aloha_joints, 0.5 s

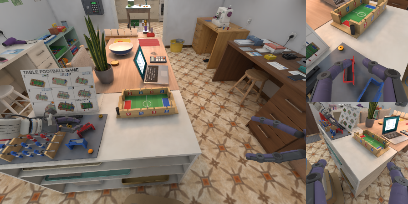R joints -12 59 38 133 -70 22 156, 321 -270 321, 42 79 -46, 89 -45 3, 126, tips 0 -74 146, 0 74 147. L joints 35 85 -70 96 -11 19 153, 409 434 135, 59 -49 -64, -64 -77 0, 22, tips 0 20 146, 0 -19 147. Torso joints 528. Base. Head 7 45. Camera 98 11 650, 70 9 -71, 12 -99 0
[0.613, 1.488, -1.227, 1.669, -0.194, 0.337, 2.662, 0.18, 0.000, 0.020, 0.146, 0.000, -0.019, 0.147, -0.202, 1.027, 0.658, 2.327, -1.229, 0.389, 2.721, 1.00, 0.000, -0.074, 0.146, 0.000, 0.074, 0.147, 0.528, 0.000, 0.000, 0.000, 0.122, 0.782]

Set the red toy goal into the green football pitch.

[0.628, 1.385, -1.219, 1.536, -0.231, 0.357, 2.620, 0.18, 0.000, 0.020, 0.146, 0.000, -0.019, 0.146, -0.204, 1.026, 0.660, 2.329, -1.229, 0.390, 2.721, 1.00, 0.000, -0.074, 0.146, 0.000, 0.074, 0.147, 0.528, 0.000, 0.000, 0.000, 0.122, 0.782]
